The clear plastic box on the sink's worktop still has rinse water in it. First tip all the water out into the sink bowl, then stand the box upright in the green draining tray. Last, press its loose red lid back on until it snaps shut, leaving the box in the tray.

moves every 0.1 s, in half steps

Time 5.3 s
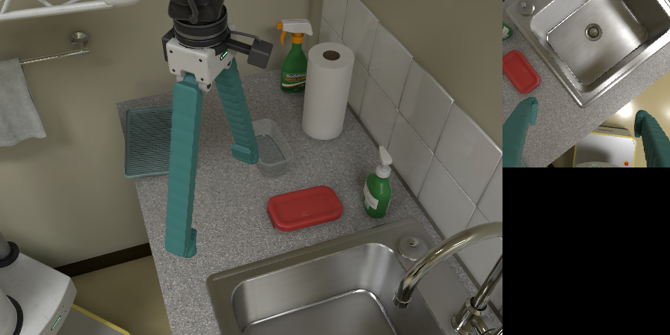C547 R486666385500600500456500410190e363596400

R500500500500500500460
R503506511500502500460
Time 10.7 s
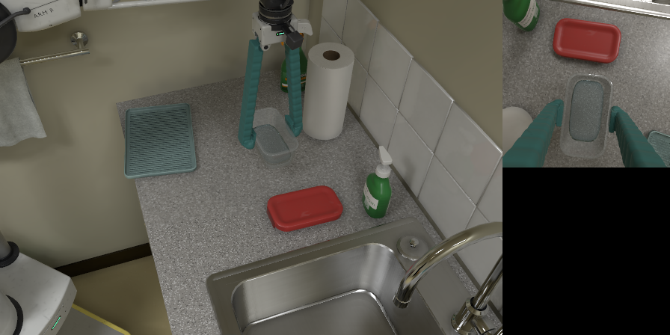C547 R511713475499600500407500464090e391607430

hold
hold
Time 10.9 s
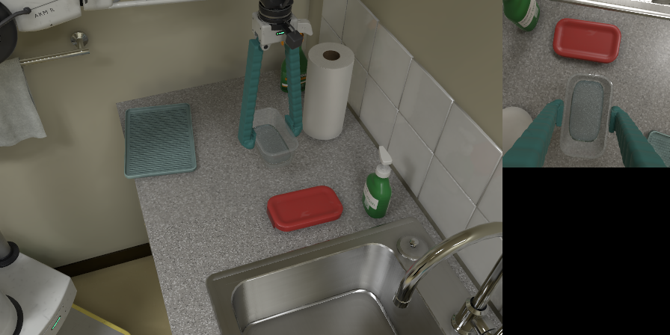C547 R511713475500600500407500464090e391607431

R507498479501506499500
R518500455501512499500
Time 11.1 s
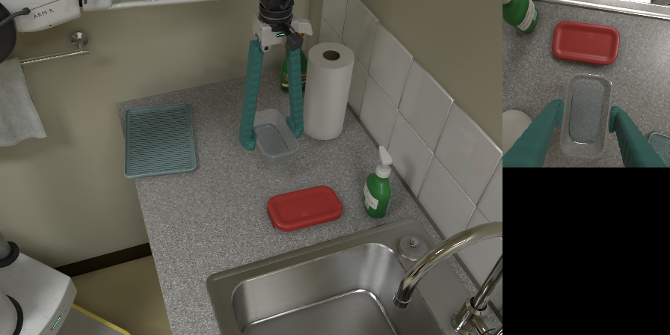C547 R512713473500600500406500467090e391607430

R530502427504520499500
R536504407504526499500
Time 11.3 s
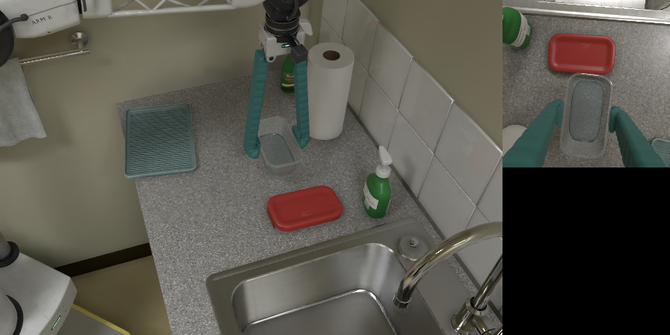C547 R516714464500600503403501474090e392607427

R540502395503528497500
R542502393501530496500
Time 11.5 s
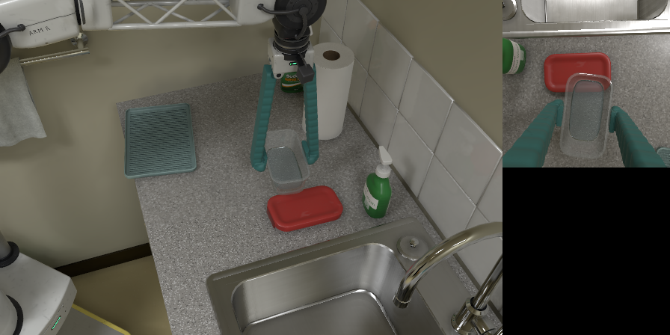C547 R520714453501600505401502485090e393607422

R542504393500530494500
R542504393500528497500
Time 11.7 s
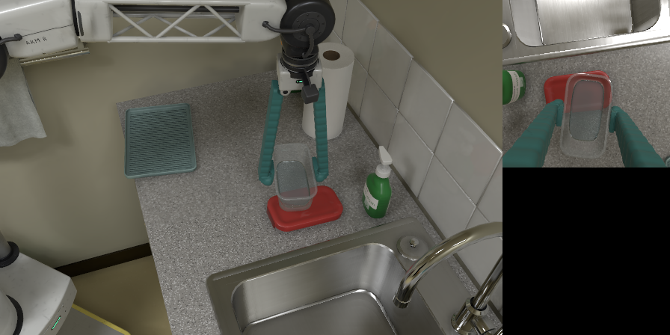C547 R524715442503600506400503496090e394607417

R542502393500528497500
R543504395500530497500
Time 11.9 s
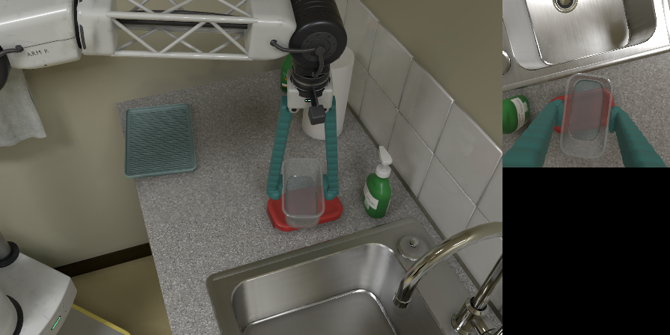C547 R528715433503600507400503503090e396608413

R542502396501530496500
R542502393501530496500
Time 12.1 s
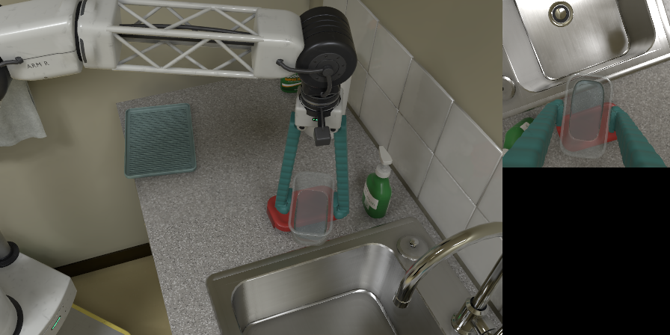C547 R533716420505600509402504517090e399608408

R540504392501528496500
R540504395504528493500
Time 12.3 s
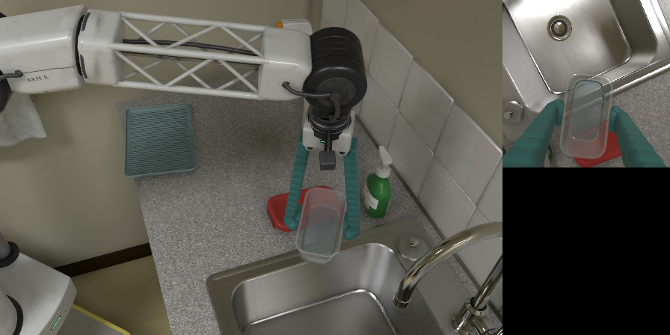C547 R537716408507599510404504527090e401610403

R539502402512522486500
R536498407519516479500
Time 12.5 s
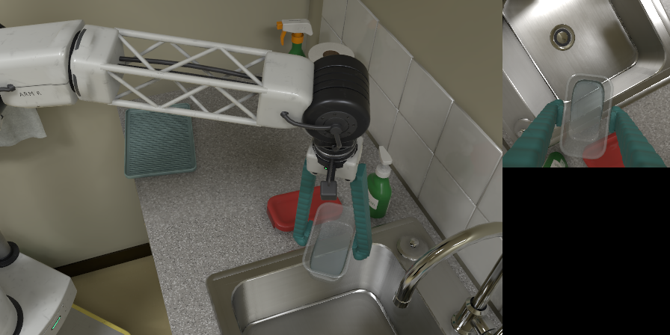C547 R541717401511599513406506533090e401610398

R527496424523508472500
R518496444525504471500
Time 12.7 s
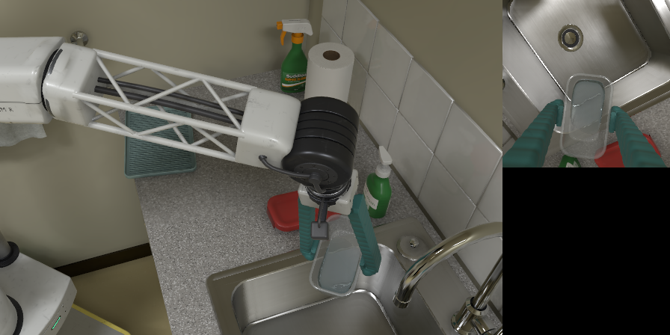C547 R544717392520595522408511537090e396608391

R508492462523502469500
R499490476525500471500
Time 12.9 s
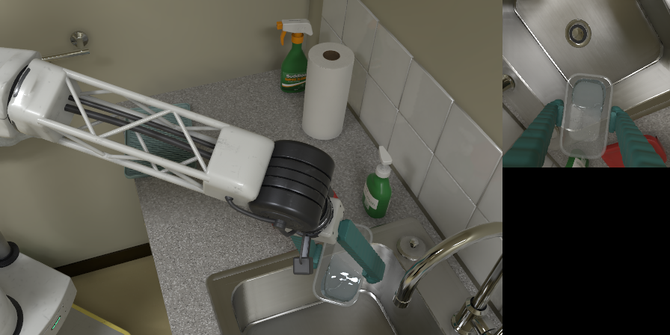C547 R545716387530590531410517539090e389605387

R493488487525500471500
R492488491525500471500
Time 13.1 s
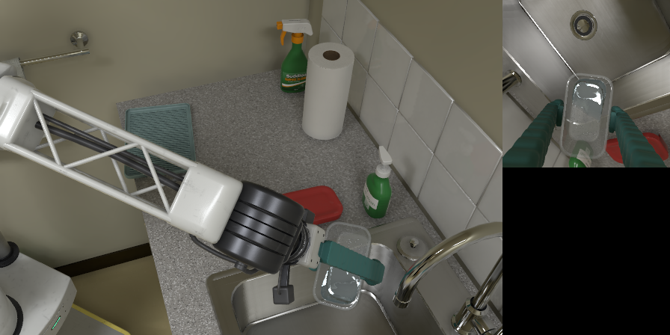C547 R545715386540583539412523541090e383603384

R489486491526500472500
R486486491526500472500
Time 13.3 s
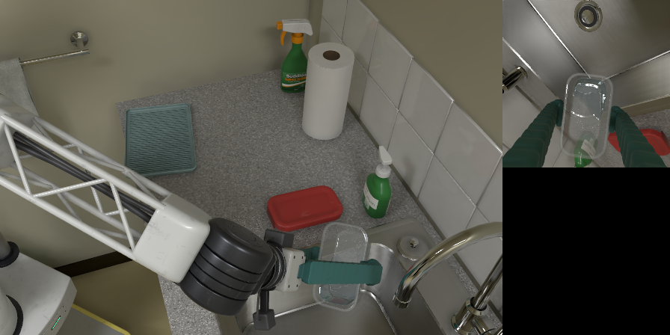C547 R544714385549574547415529544090e377601382

R486486491527500474500
R486484488527500474500
